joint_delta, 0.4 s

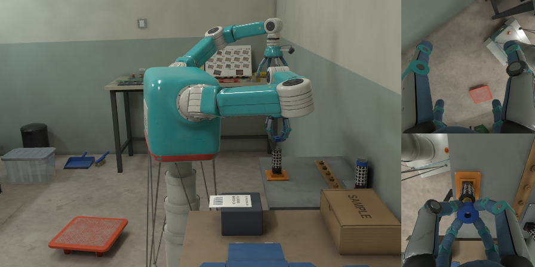R joints 81 70 -60 136 -78 93 -37, 321 -226 148, 0 -1 -100, 52 -86 1, 29, tips 0 -21 122, 21 0 122, 0 21 122, -21 0 122. L joints 113 66 -85 86 -65 99 -46, 489 275 295, 0 0 -100, 0 -100 0, 126, tips 0 73 123, 73 0 123, 0 -73 123, -73 0 123. Torso joints 372. Base. Camera -206 -1588 583, 18 95 -28, 98 -19 -4

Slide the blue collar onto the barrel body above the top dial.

R494501500506495494502485t500505498i493500498m500493498r506500498 B500500500
